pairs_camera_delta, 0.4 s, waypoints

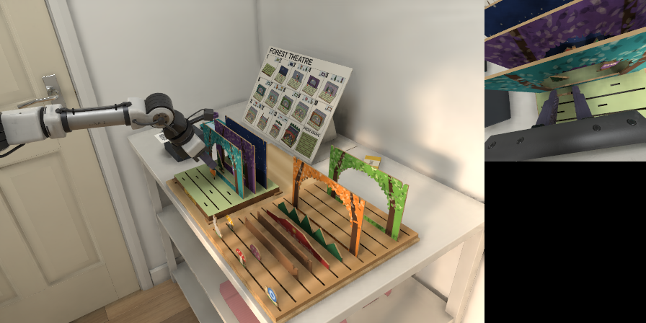R -92 -1 1023, 46 53 71, 51 50 -70, 26. Base. Camera 591, -9 -86 -50

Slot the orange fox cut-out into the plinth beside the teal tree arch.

position x=+1 y=+3 z=+0 rotation rx=-2.5 ry=+0.8 rz=-1.1 grip=-26 | base forward=+0 left=+0 turn_left=+0.0
